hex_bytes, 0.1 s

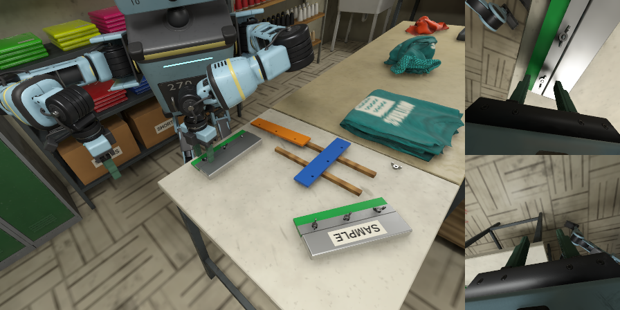R -394 444 475, 0 100 -1, -68 1 73, 55. L -150 522 590, 0 100 0, 79 0 -62, 47. Base. Camera 566, -7 67 74, 99 11 0

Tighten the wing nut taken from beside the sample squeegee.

80080080080080080080A7FF80080080281A52E91F800800800
